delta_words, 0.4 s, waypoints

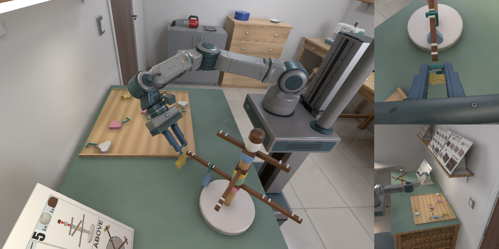R 14 439 419, 58 70 -42, -59 0 -81, 22. Base. Camera 597, 5 64 77, 100 -8 0

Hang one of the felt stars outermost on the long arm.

R right 24 down 1 near 17 close 22 B500500500
